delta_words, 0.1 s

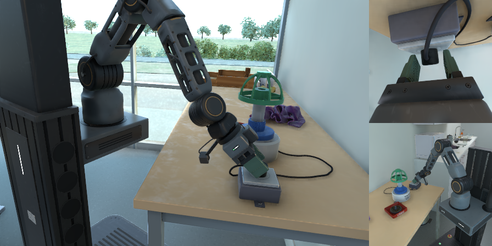R 195 305 575, 72 69 -10, 14 0 99, 52. Base. Camera 382, 1 33 94, 100 -4 0

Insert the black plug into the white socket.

R left 11 up 15 away 1
